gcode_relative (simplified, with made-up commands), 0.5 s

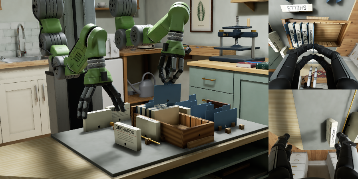R 580 -244 149, 14 -1 -99, 0 100 -1, 126, tips 18 -74 147, 18 74 147, -18 74 147, -18 -74 147. L 575 60 224, -1 -21 -98, 100 -1 -1, 0, tips 18 6 146, 18 -7 146, -18 -7 147, -18 6 147. Base. Camera 1606 -820 446, -81 56 -19, 57 82 -3

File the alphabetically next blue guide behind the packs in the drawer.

T1 G91 G1 X0.0 Y0.0 Z0.0 A0.0 B0.0 C0.0 S125.8
T2 G91 G1 X3.5 Y3.1 Z-29.6
